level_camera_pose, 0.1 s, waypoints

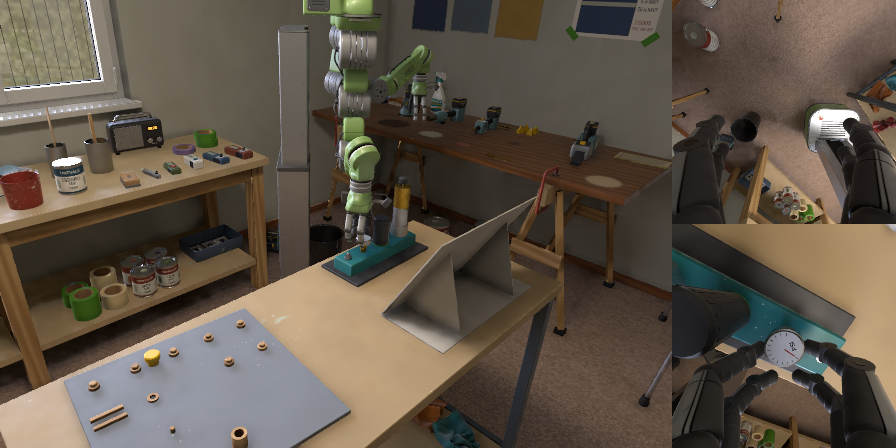R 80 657 1261, 0 100 0, -30 0 -96, 38, tips 18 -26 147, 18 28 147, -18 17 144, -18 -15 144. L 378 518 2207, 0 100 0, 4 0 -100, 126, tips 18 74 147, 18 -74 147, -18 -74 147, -18 74 147. Base. Camera 751, 1 44 90, 100 -2 0
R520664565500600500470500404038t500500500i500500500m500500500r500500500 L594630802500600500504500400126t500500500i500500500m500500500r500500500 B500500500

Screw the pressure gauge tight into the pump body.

R520664565500600500471500404024t500505499i500493499m500503501r500496501 L595629801
